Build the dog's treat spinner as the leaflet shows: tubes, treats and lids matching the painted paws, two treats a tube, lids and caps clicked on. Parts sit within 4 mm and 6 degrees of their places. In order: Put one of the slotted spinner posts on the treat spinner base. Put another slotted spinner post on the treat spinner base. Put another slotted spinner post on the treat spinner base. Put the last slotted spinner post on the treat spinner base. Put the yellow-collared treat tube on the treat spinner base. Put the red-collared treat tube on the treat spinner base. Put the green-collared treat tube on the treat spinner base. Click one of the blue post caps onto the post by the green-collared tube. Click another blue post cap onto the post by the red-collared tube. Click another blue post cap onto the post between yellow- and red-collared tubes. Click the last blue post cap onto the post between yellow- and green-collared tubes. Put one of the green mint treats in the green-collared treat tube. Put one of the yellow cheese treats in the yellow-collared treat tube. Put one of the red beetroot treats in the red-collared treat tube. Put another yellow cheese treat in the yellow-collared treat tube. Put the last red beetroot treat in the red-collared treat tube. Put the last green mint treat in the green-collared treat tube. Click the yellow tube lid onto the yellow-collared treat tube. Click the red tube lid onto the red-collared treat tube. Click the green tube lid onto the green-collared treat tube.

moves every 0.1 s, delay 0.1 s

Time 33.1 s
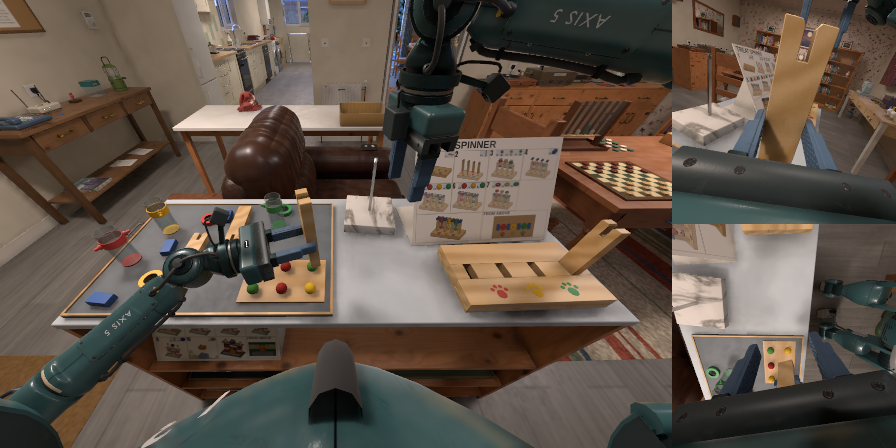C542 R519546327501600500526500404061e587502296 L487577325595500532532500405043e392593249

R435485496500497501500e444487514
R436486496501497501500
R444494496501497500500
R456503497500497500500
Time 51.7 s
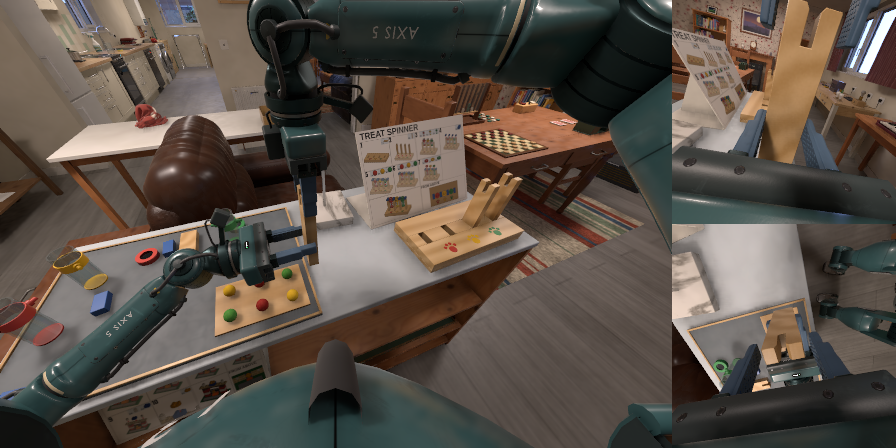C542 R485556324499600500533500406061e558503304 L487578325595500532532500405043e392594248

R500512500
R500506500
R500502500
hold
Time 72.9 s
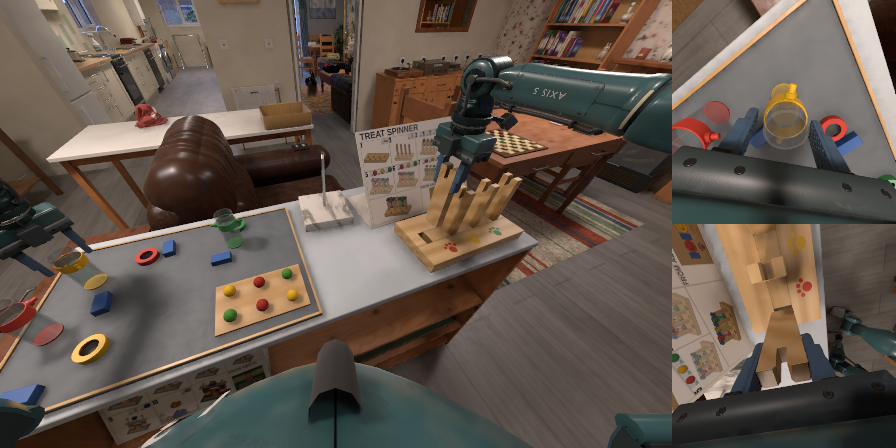C542 R563570364500600500539499408044e597517297 L344601327500600499543501590062e371556258

hold
L500502500
hold
L500500500500500499460
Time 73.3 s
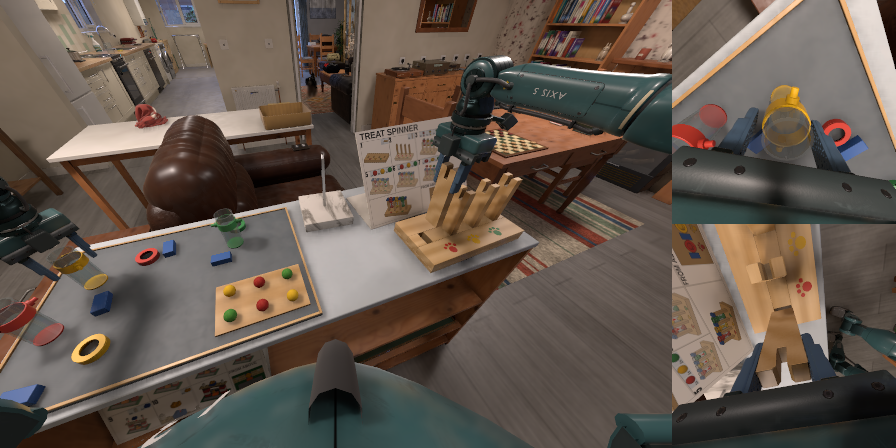C542 R563570364500600500539499408044e597517297 L344604327500600499543501590062e371557257

L500500500500500499460
L500500500501500500460
L500500500500500500460
L500500500500500500490
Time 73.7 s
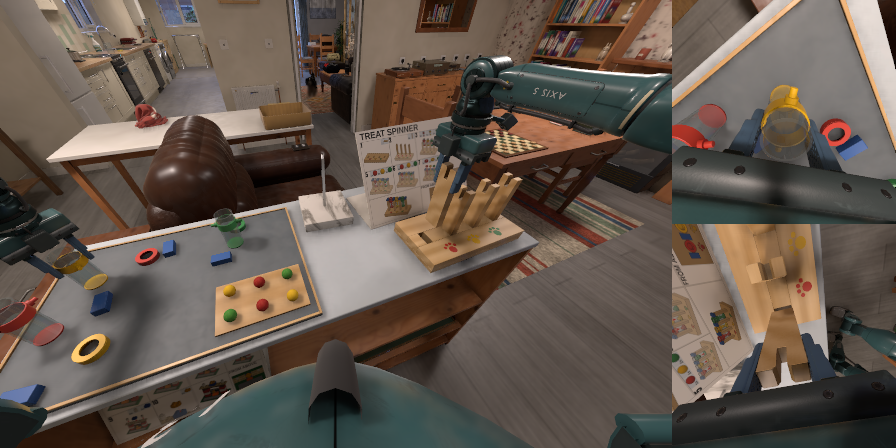C542 R563570364500600500539499408044e597517297 L344604327500600500543500590047e371557257

L500500500500500500490
L500500500500500500490
hold
hold
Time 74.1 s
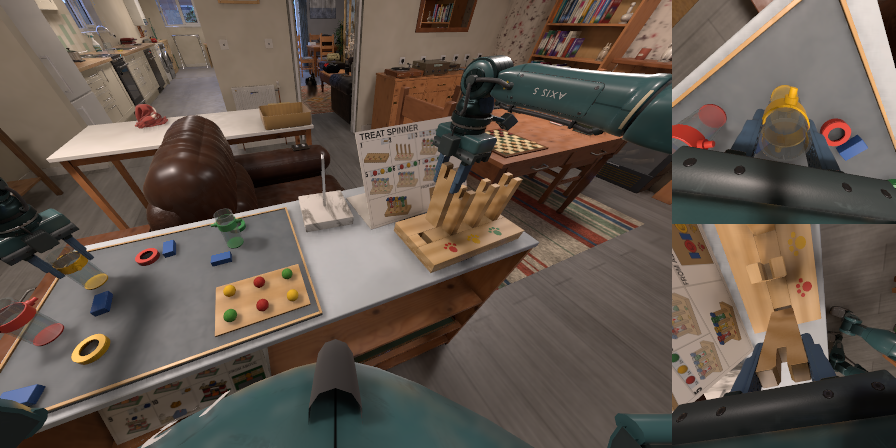C542 R563570364500600500539499408044e597517297 L344604327500600499543500590046e371557258

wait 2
R500503500
R499507500
R499515500500500499500
R499521500501500499500
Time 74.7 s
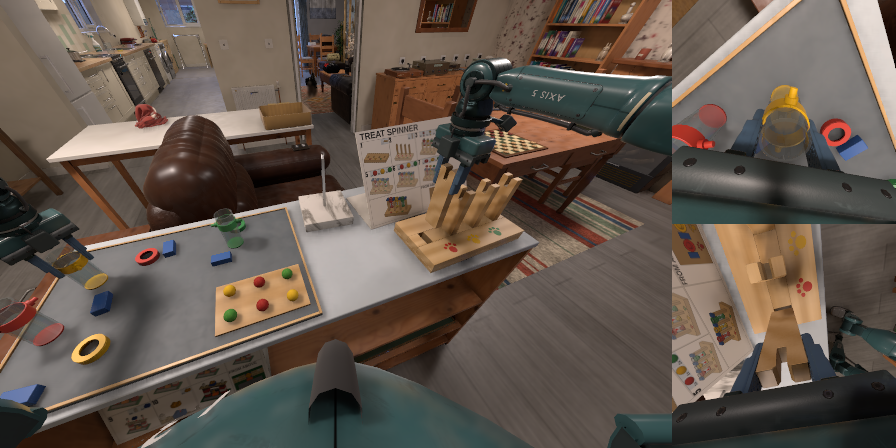C542 R562572364500600500539500408044e598518297 L344604327500600499543500590046e371557258

R499524499e502505500
R499522499
R499516500500500499500
R500512500
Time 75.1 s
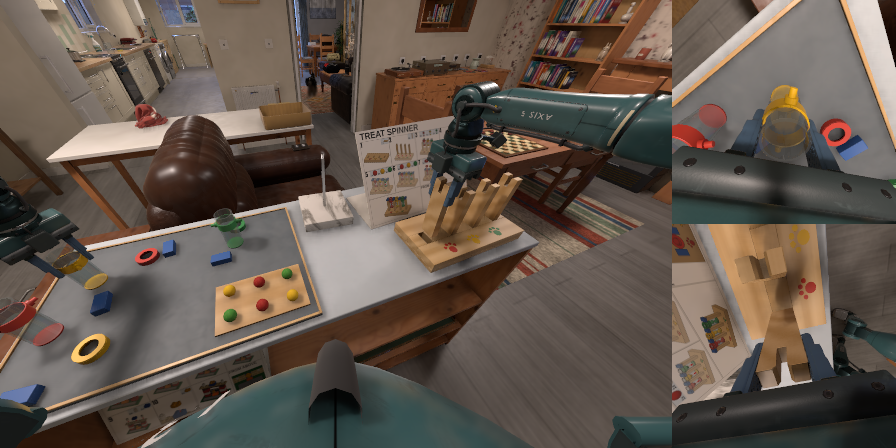C542 R562581363501600500539500408044e598520297 L344604327500600499543501590046e371557258

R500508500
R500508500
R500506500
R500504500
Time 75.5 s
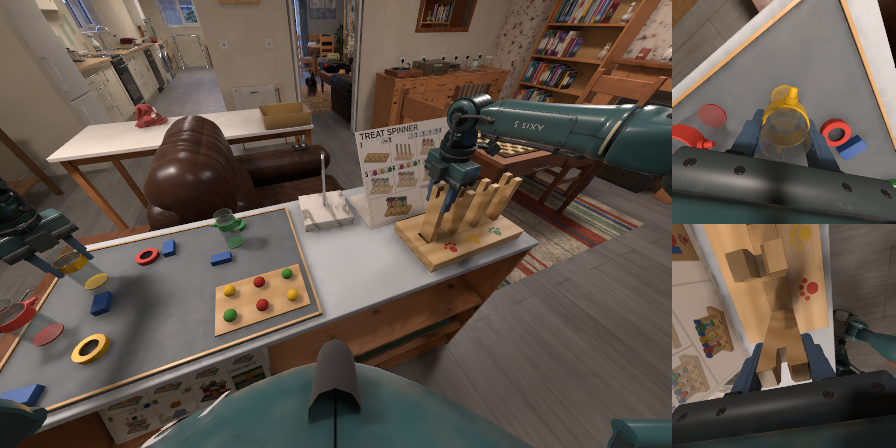C542 R562585364502600500538500408044e598522298 L344604327500600499543500590046e371557258

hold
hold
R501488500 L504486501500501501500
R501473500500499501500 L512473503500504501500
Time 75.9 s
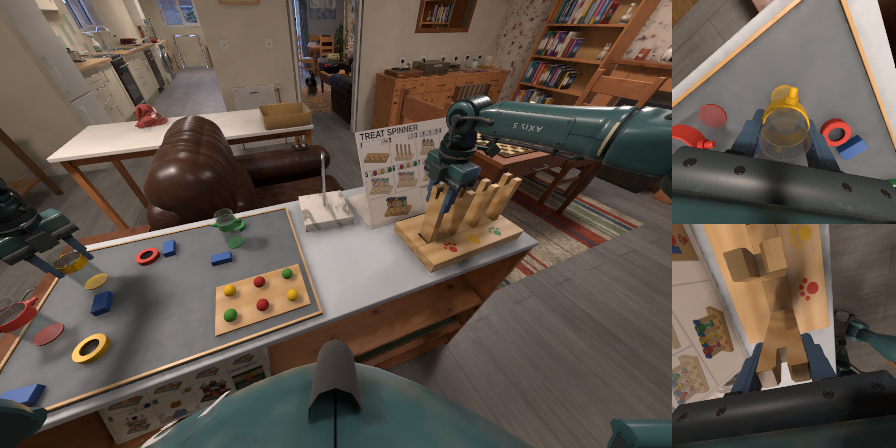C542 R562584363502600500539499408044e598521298 L345603327500600499544501590046e371556257

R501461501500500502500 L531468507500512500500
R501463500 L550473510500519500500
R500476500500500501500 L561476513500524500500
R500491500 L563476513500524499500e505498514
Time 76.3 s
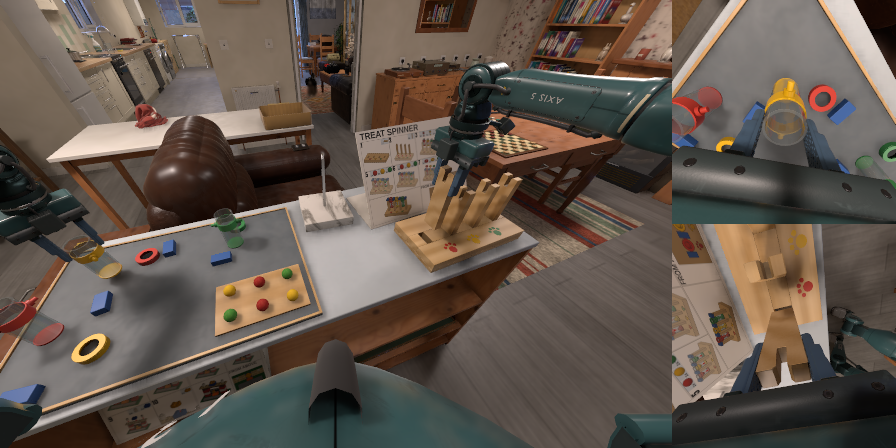C542 R562570364500600500539500408044e598516296 L362591331499600500564501577045e371555259

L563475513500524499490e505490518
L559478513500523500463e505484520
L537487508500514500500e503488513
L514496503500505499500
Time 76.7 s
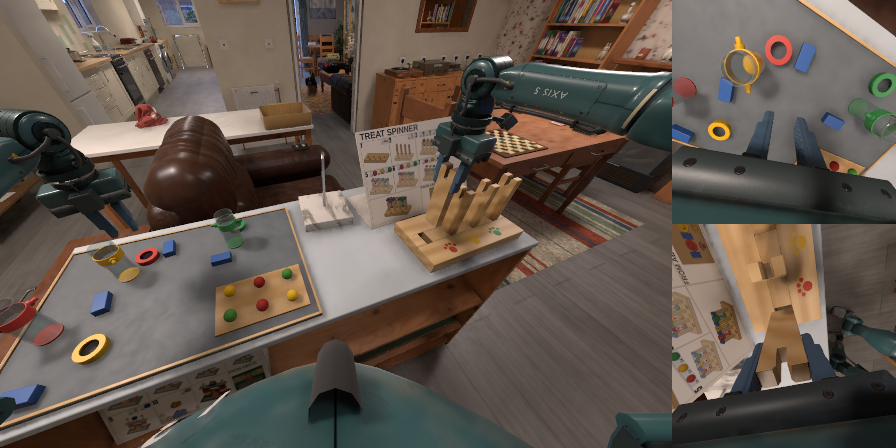C542 R562570363500600500539500408044e598516296 L384583336499600500583501555017e373550266

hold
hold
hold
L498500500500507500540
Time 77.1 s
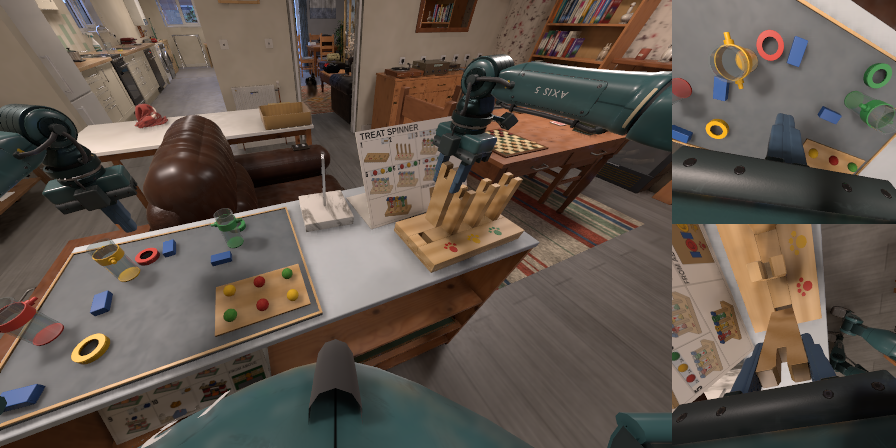C542 R562570363500600500539500408044e598516296 L384582336500600500583500555000e373550266

L496501499500515501540
L491502499501528501540
L488502498501540501540
L485503498501548501540
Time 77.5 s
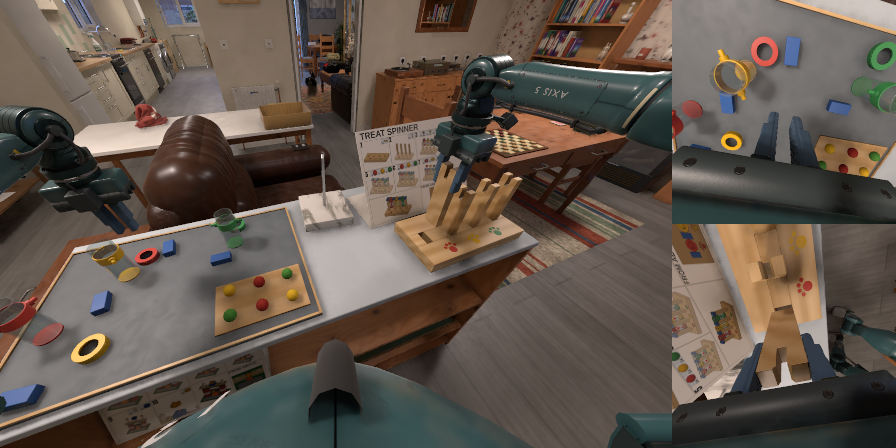C542 R562570363500600500539500408044e598516296 L381583336500600500598500521024e372549264

L485503498501551501539
L485503498501553501500
L485503498501553502500
L484503497501553502500
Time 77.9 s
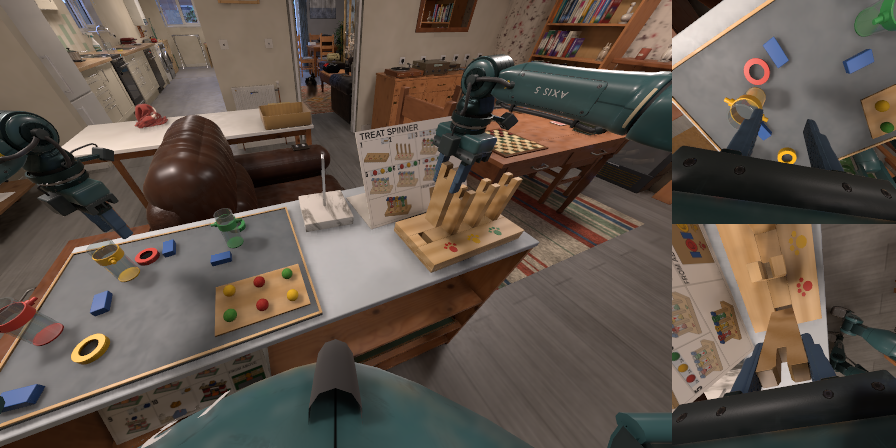C542 R562570363500600500539500408044e598516296 L375584335500600500586500450060e371548262

L484502497501553502500
L485502498501553501500
L484503498500553501500
L484503498500553502500
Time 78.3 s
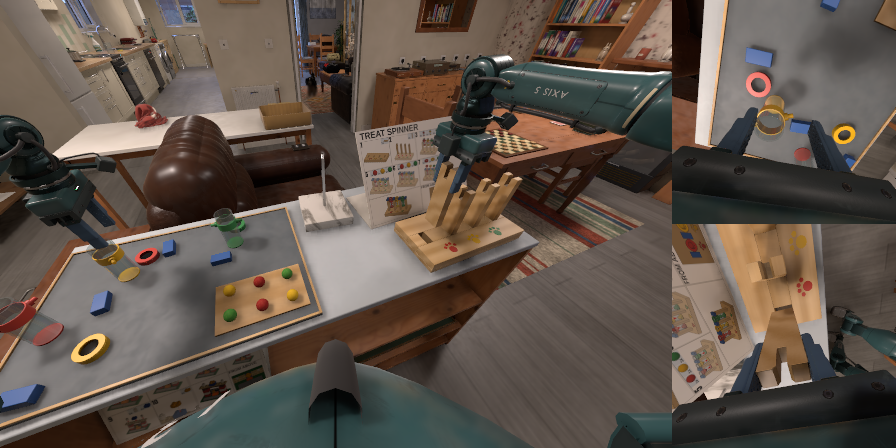C542 R562570363500600500539500408044e598516296 L369585334500600500537500407063e370547261

L484503498501552502500
L485503498501550501500
L487503498501547501500
L490502498501536501500
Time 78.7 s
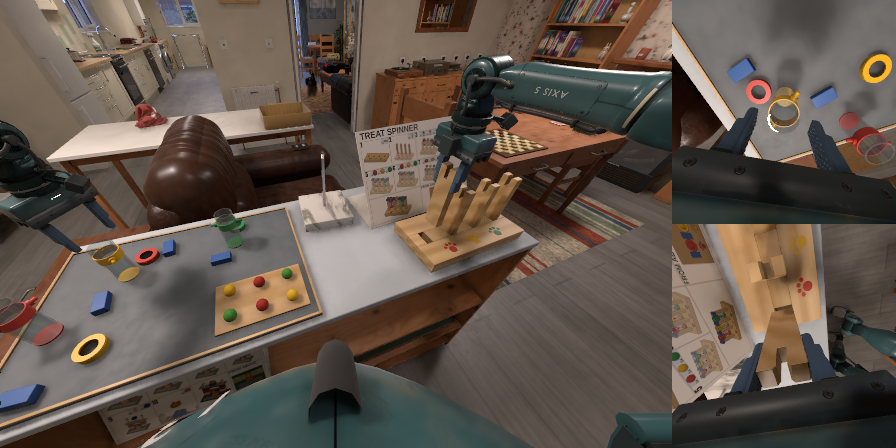C542 R562570363500600500539500408044e598516296 L362587333500600500458500409063e370546260

L494501499500523501500
L497501499500511501500
hold
hold
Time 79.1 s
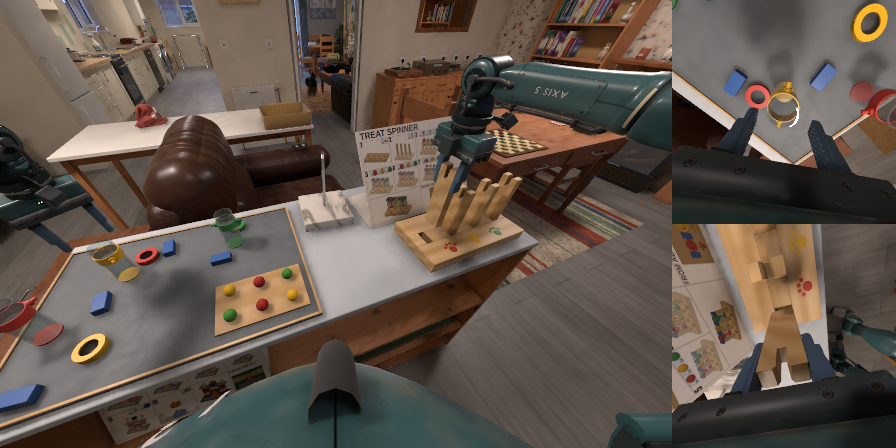C542 R562570363500600500539500408044e598516296 L361587332500600500440500420063e370546259

hold
L498509503
L497519505
L497526504
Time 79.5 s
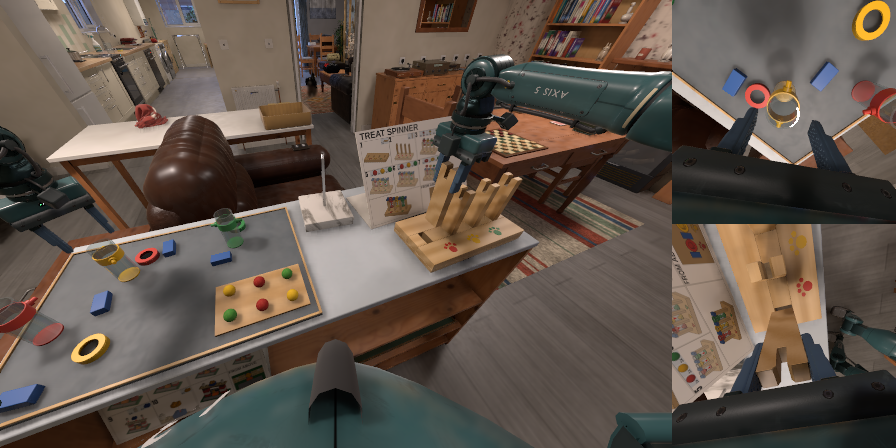C542 R562570363500600500539500408044e598516296 L360589333500600500440500420063e370546259

L499527502500501499500
L500527500
L501524500500500500500
L500517500
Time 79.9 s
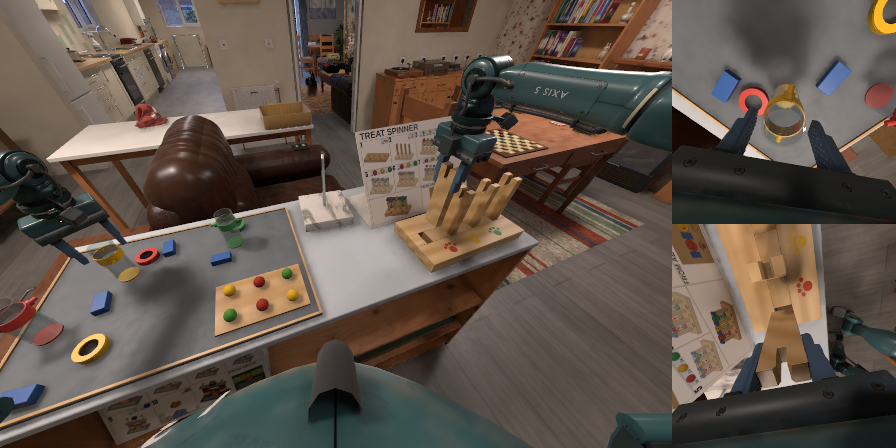C542 R562570363500600500539500408044e598516296 L360602333500600500439500420063e370550260

L500510500
L500505500
hold
hold
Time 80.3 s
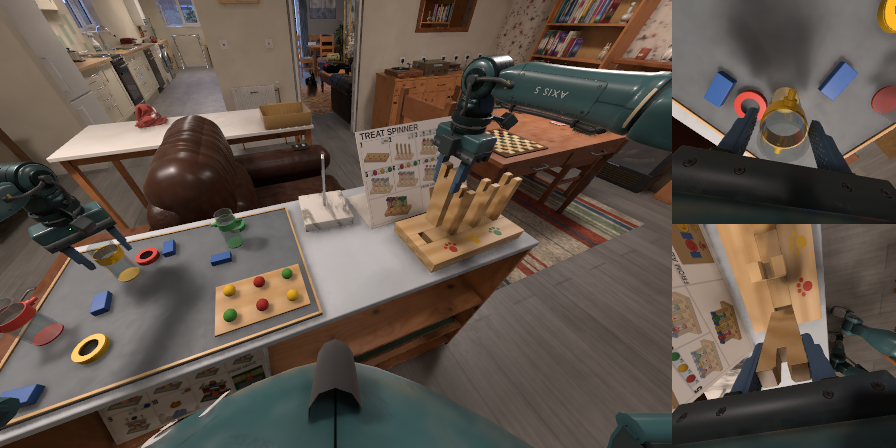C542 R562570363500600500539500408044e598516296 L360604334500600500439500420063e370550260

L500500500500500500460
L500500500500500500460
L500500500500500500460
L500500500500500500460
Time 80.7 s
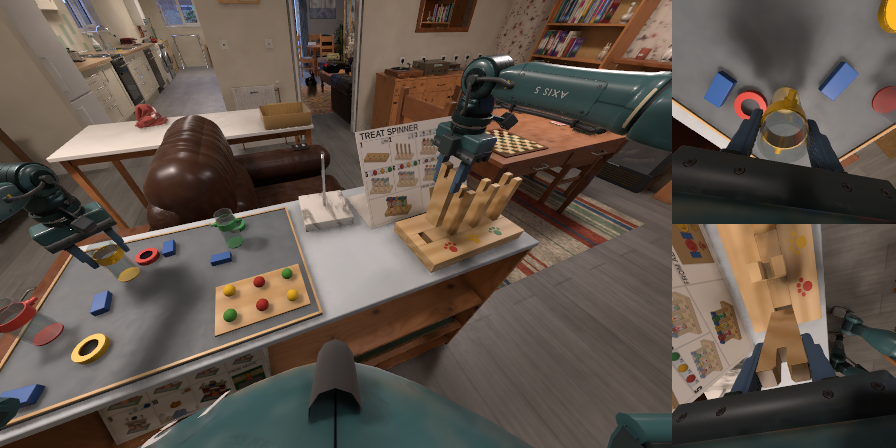C542 R562570363500600500539500408044e598516296 L360604334500600500439500420047e371550260

L500500500500500500460
L500500500500500500490
L500500500500500500490
L500500500500500500490
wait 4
R500503500
R499508500
R499515499499500501500
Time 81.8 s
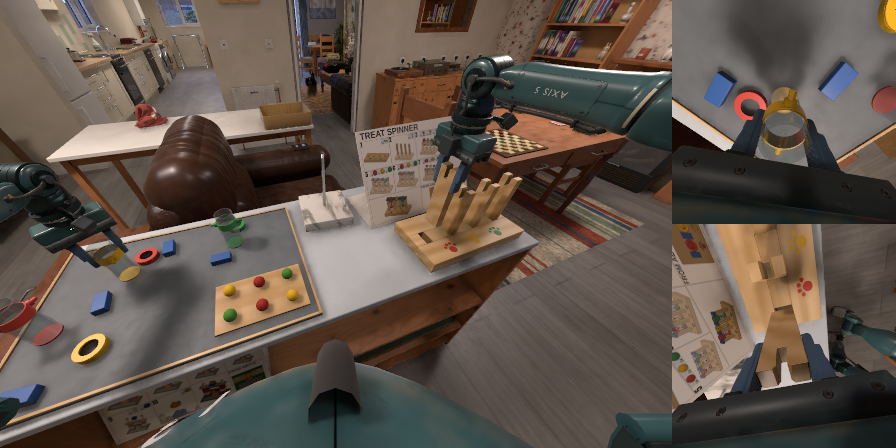C542 R562571364500600500539500408044e598517296 L360604334500600500439500420046e371550260

R499521499
R499524499499500501500
R498523499500500501500
R499518500500500501500
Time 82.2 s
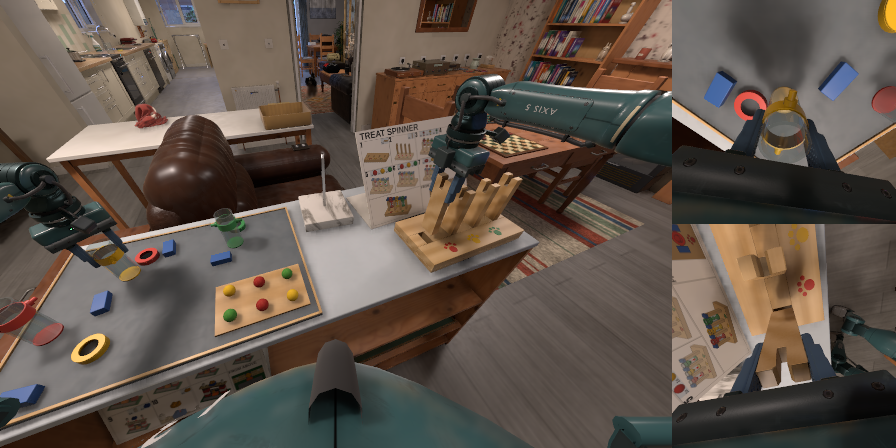C542 R562578363499600499539500408044e598520297 L360604334500600500439500420046e371550260

R500512500
R500508500
R500507500
R500505500
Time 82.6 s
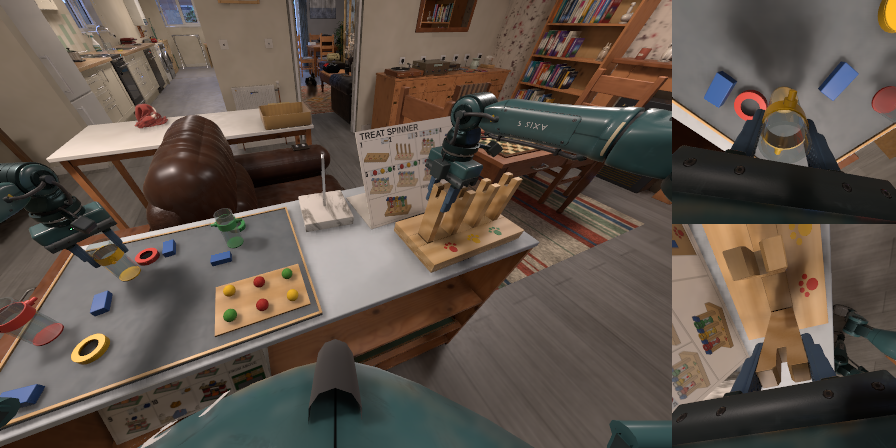C542 R561584363498600499539500408044e599523297 L360604334500600500439500420046e371550260

R500504500
hold
hold
R500499500
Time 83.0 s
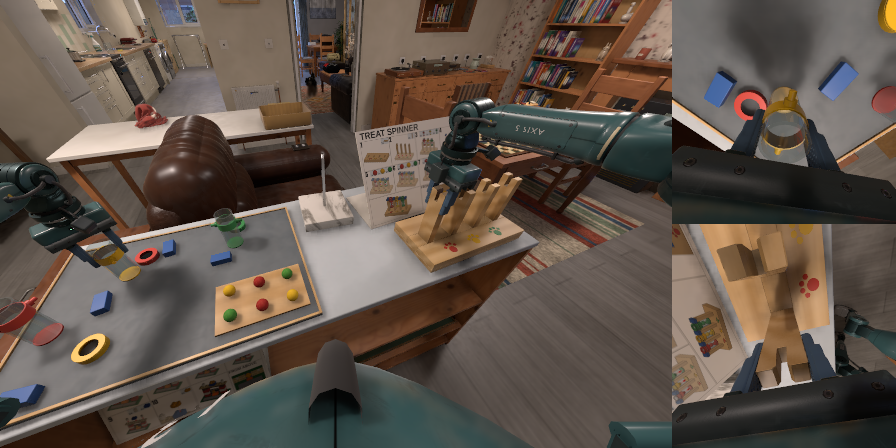C542 R561586363498600499539500408044e599524298 L360604334500600500439500420046e371550260

hold
L500497500
R500501500 L504486501500498500500
R500504500 L511474502500496500500
R500508500 L530469506500489499500
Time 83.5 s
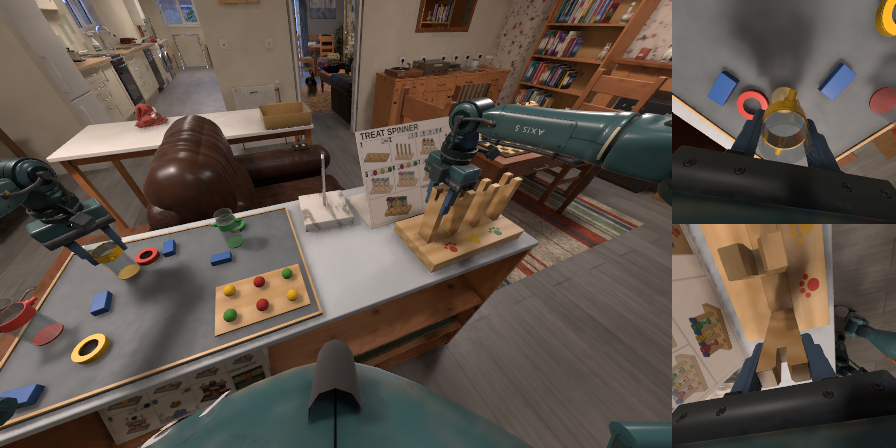C542 R562586363498600499539500408044e599524298 L362599334500600500442500419046e371549260

R500510500 L549470510500482499500
R500509500 L560472512499478499500
R501507500500500500514 L561473512499477499500
L561474512499477499500
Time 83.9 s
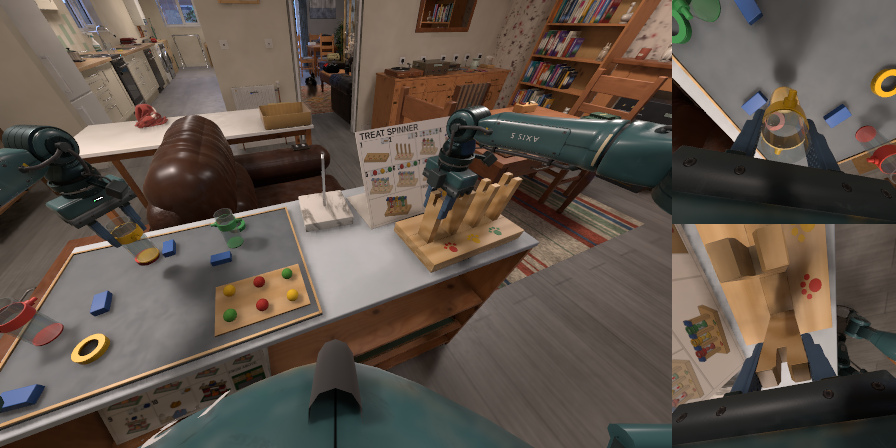C542 R562590363498600499539500408049e599525298 L384587339500600500467500405046e373549267

L561474512499477499500e516493530
R500500500 L562473512499477499500e516481530
L561473512499477499500e517474529
L562473512499476499500e520472529
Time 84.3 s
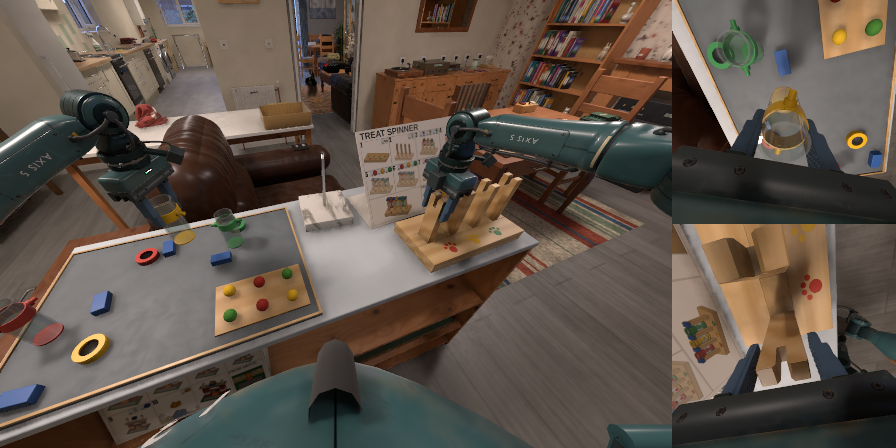C542 R562590363498600499539500408058e599526298 L409577345499600500500500400046e380544280

R500499500 L561474512499476499500e524470530
R500492500e500499500 L561473512499477499500e528468529
R500483499500501500500e500492498 L560473512500477499500e532469528
R499471499500503500500e499486497 L561474512500477499500e537472527
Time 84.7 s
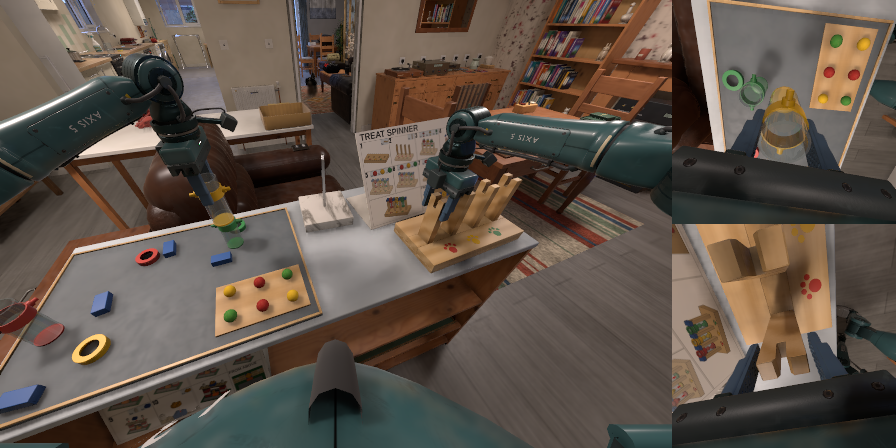C542 R562587363498600499538500408058e599524298 L434566350500600499533500406046e392530292

R497461499500508500500e498481497 L561474512499477499500e543472526
R494461497500521500500e496481498 L561474512499476499500e547475525
R491466496500534499506 L560474513500476500500e551477521
R488471495500541499500 L558475512500478500500e552475515
